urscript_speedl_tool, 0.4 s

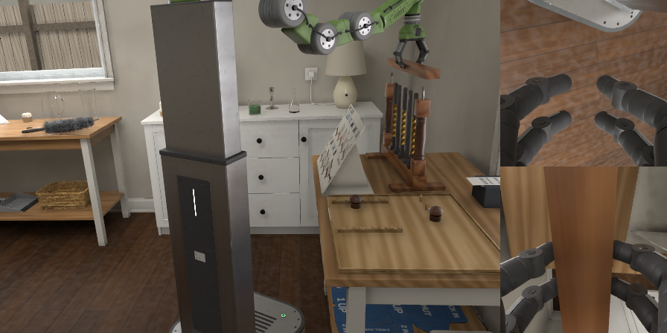R 610 199 1762, 3 100 0, -100 3 2, 39, tips 19 -27 146, 18 28 146, -18 28 146, -18 -27 146. L -306 796 1708, -19 93 -30, -22 -34 -91, 20, tips 18 18 146, 18 -18 146, -18 -18 146, -18 18 146. Base. Camera 1402, -2 31 95, 100 5 0

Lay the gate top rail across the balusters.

speedl(in_tool([-0.024, 0.018, 0.042, -0.05, 0.00, 0.02]), a=5) # right
rq_move(205) # right
set_thumb([0.000, 0.000, 0.000]) # right
set_index([0.000, 0.000, 0.000]) # right
set_middle([0.000, 0.000, 0.000]) # right
set_ring([0.000, 0.000, 0.000]) # right
speedl(in_tool([0.000, 0.000, 0.000, 0.00, 0.00, 0.00]), a=5) # left
rq_move(214) # left
set_thumb([0.000, 0.000, 0.000]) # left
set_index([0.000, 0.000, 0.000]) # left
set_middle([0.000, 0.000, 0.000]) # left
set_ring([0.000, 0.000, 0.000]) # left
set_base([0.000, 0.000, 0.000])
